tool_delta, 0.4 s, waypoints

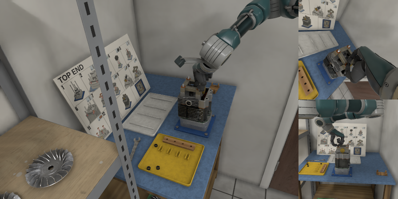R 144 436 682, 0 100 5, -6 -5 100, 2, tips 18 34 106, 18 58 109, 7 44 66, -10 41 59, -22 41 53. Base. Camera 1443, -6 57 82, 99 10 0

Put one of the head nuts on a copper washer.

R499504501500501468504t500497500i499503500m500500501r500500501l500500500 B500500500
